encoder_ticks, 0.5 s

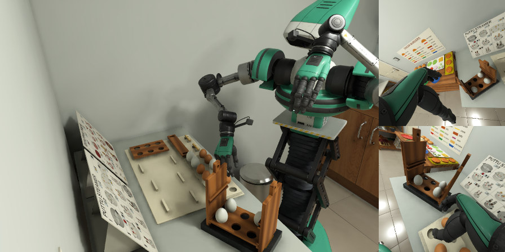R joints 44 65 -62 125 46 -50 57, 422 -127 142, -7 29 -96, 98 21 -1, 54, tips 15 12 124, 24 81 125, 6 81 125, -10 40 66, -21 39 59. L joints 97 37 -51 107 69 -113 56, 457 124 512, 0 0 -100, -100 0 0, 96, tips 15 12 123, 21 -106 124, 4 -106 125, -13 -107 122, -28 -104 102. Torso joints 328. Base. Camera 1245 402 829, -66 -61 -44, -66 75 -4
2546,2788,1340,3471,2572,1479,2691,54,15,12,124,24,81,125,6,81,125,-10,40,66,-21,39,59,3153,2472,1467,3262,2834,766,2689,96,15,12,123,21,-106,124,4,-106,125,-13,-107,122,-28,-104,102,328,0,0,2048

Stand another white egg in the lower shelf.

2477,3063,1347,3466,2825,1727,2468,54,15,12,124,23,81,125,6,82,125,-10,40,66,-21,39,59,3153,2472,1467,3262,2833,765,2689,96,15,12,123,21,-106,124,4,-106,125,-13,-107,122,-28,-104,102,328,0,0,2048
